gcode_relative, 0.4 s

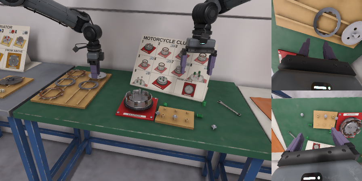R 147 -286 222, -11 -2 -99, -17 99 0, 94. L 277 190 103, 0 0 -100, 99 14 0, 46. Base. Camera -579 -187 488, 87 17 -46, 20 -98 3

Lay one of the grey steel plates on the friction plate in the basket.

T2 G91 G1 X20.8 Y50.7 Z-40.5 A0.1 B0.2 C-0.2 S45.6
